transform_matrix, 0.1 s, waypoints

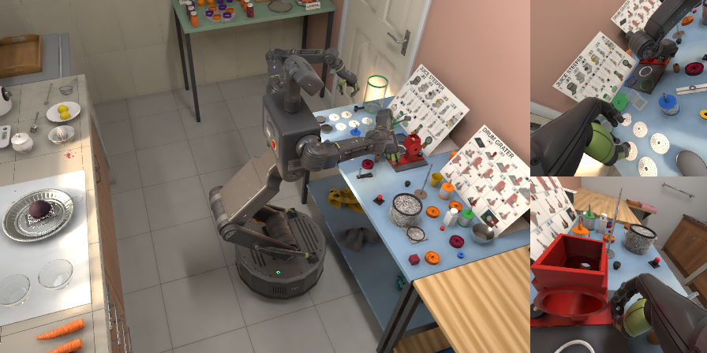R 565 -67 39, 32 -13 -94, -40 -92 0, 15, tips 10 32 123, 25 60 125, 4 65 126, -11 43 56, -22 42 51. L 444 299 204, 0 0 -100, -88 47 0, 36, tips 15 -21 124, 23 -72 125, 6 -73 125, -10 -40 66, -21 -39 60. Base. Camera -542 -1387 1569, 21 66 -72, 95 -30 0
right matrix: 0.861 -0.398 0.316 0.565 -0.375 -0.917 -0.133 -0.067 0.343 -0.003 -0.939 0.039; gripper: 0.015; thumb: 0.010 0.032 0.123; index: 0.025 0.060 0.125; middle: 0.004 0.065 0.126; ring: -0.011 0.043 0.056; little: -0.022 0.042 0.051
left matrix: -0.472 -0.882 -0.002 0.444 -0.882 0.472 -0.005 0.299 0.005 0.000 -1.000 0.204; gripper: 0.036; thumb: 0.015 -0.021 0.124; index: 0.023 -0.072 0.125; middle: 0.006 -0.073 0.125; ring: -0.010 -0.040 0.066; little: -0.021 -0.039 0.060
base: 0.000 0.000 0.000

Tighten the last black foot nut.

right matrix: 0.856 -0.411 0.315 0.563 -0.388 -0.912 -0.135 -0.067 0.342 -0.007 -0.940 0.038; gripper: 0.002; thumb: 0.027 0.062 0.109; index: 0.021 0.045 0.118; middle: 0.005 0.045 0.116
left matrix: -0.477 -0.879 -0.004 0.444 -0.879 0.477 -0.011 0.299 0.011 -0.001 -1.000 0.205; thumb: 0.015 -0.022 0.124; index: 0.024 -0.073 0.125
